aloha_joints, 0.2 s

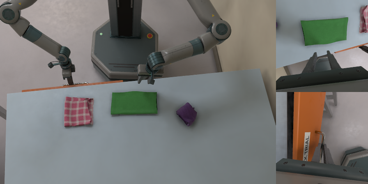R joints 66 53 -115 108 -147 48 -14, 533 -311 678, 33 5 -94, -93 -14 -34, 12. L joints 76 38 -87 107 80 -78 -108, 581 134 895, 1 -18 -98, 8 -98 18, 44. Torso joints 746. Base. Camera 1205 66 2430, -34 2 -94, -3 100 3
[1.319, 0.669, -1.515, 1.860, 1.402, -1.359, -1.881, 0.35, 1.149, 0.918, -2.012, 1.884, -2.570, 0.833, -0.241, 0.09, 0.746, 0.000, 0.000, 0.000]

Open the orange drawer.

[1.318, 0.669, -1.515, 1.860, 1.399, -1.357, -1.881, 0.35, 1.126, 0.988, -2.045, 2.009, -2.599, 0.886, -0.204, 0.00, 0.747, 0.000, 0.000, 0.000]
